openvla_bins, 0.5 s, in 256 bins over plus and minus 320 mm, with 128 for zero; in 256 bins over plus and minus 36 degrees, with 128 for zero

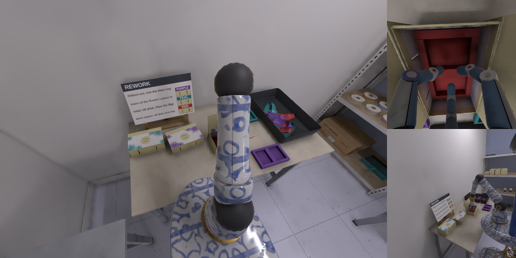R 196 56 882, 2 58 82, 25 -79 55, 35, tips 0 -25 145, 20 9 144, -26 14 147. Base. Camera 774, 0 -62 -78

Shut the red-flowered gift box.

128 106 100 127 128 128 74 128 127 128 129 129 128 128 128 128 128 128 128
